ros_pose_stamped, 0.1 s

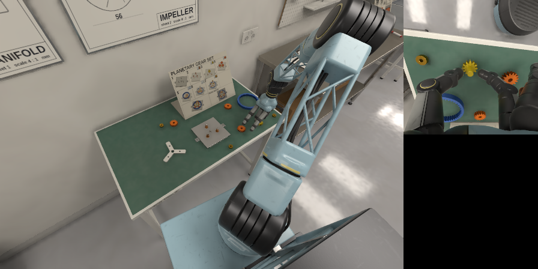R 525 -481 49, -1 5 -100, -22 97 5, 31, tips 0 -28 176, 30 124 157, 0 26 178, -30 125 157. Camera 7 170 868, 55 -27 -79, -44 -90 0
pose: {position: {x: 0.5247, y: -0.4814, z: 0.0490}, orientation: {x: 0.111, y: -0.994, z: -0.025, w: 0.000}}
gripper: {position: 0.0311}
thumb: {thumb_x: 0.0000, thumb_y: -0.0284, thumb_z: 0.1758}
index: {index_x: 0.0303, index_y: 0.1243, index_z: 0.1570}
middle: {middle_x: 0.0000, middle_y: 0.0260, middle_z: 0.1784}
ring: {ring_x: -0.0303, ring_y: 0.1246, ring_z: 0.1567}

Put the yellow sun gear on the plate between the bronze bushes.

pose: {position: {x: 0.5249, y: -0.4814, z: 0.0454}, orientation: {x: 0.111, y: -0.994, z: -0.024, w: 0.000}}
gripper: {position: 0.0307}
thumb: {thumb_x: 0.0000, thumb_y: -0.0287, thumb_z: 0.1760}
index: {index_x: 0.0303, index_y: 0.1240, index_z: 0.1575}
middle: {middle_x: 0.0000, middle_y: 0.0258, middle_z: 0.1785}
ring: {ring_x: -0.0303, ring_y: 0.1239, ring_z: 0.1575}
